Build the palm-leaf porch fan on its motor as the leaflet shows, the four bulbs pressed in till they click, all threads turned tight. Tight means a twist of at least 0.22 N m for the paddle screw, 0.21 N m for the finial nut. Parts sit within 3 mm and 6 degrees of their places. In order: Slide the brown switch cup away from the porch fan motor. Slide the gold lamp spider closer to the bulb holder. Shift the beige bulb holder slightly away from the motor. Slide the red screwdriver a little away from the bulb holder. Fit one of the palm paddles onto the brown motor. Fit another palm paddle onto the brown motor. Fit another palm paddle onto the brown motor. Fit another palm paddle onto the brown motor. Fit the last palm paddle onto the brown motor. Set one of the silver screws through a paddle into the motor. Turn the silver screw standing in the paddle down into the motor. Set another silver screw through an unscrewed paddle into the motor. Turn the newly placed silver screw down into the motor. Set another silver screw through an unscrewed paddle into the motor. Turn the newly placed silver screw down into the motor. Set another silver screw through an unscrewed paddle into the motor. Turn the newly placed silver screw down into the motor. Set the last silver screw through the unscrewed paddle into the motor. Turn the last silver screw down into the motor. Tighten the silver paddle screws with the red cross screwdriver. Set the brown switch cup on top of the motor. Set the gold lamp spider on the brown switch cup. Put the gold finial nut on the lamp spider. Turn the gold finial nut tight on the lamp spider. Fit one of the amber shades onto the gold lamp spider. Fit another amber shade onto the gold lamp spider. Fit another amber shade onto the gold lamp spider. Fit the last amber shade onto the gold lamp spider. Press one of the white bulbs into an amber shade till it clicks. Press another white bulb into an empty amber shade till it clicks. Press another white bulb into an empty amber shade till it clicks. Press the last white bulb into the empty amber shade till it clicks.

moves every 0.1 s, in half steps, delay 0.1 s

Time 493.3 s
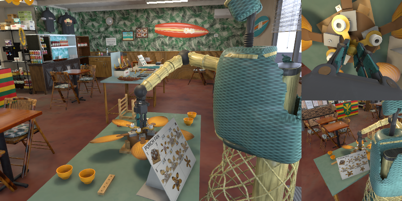C516 R482641604500600500553500415023e566536676

R499500499500576500500
R499500499500594500500e497488494
R497500500500600500500
R499500501499600499500e495482490
R499500501499600499500e495484490
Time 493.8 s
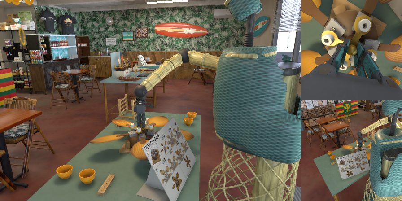C516 R482641604500600500471500404023e565533674

R499500501499600499500e497488494
R499500501500602500500e497488494
R499500501500602500500
R499500501499602499500e494478486
R499500501499600499500e497478489
